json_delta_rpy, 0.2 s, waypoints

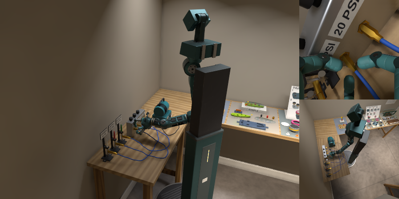R 334 276 904, 60 47 -65, -51 -40 -76, 29, tips 0 -20 133, 21 12 136, -20 12 136. Base. Camera -1116 1014 1930, 78 -46 -43, -50 -86 1

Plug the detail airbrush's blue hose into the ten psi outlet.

{"arm": {"position": {"x": -0.1, "y": -0.2, "z": 16.9}, "rotation": {"roll": -0.4, "pitch": 0.7, "yaw": -0.2}, "grip": 0.29, "thumb": {"thumb_x": 0.0, "thumb_y": -22.0, "thumb_z": 8.0}, "index": {"index_x": 0.0, "index_y": 0.7, "index_z": 0.1}, "middle": {"middle_x": 0.0, "middle_y": 0.4, "middle_z": -0.3}}, "base": {"forward": 0.2, "left": 0.0, "turn_left": 0.0}}
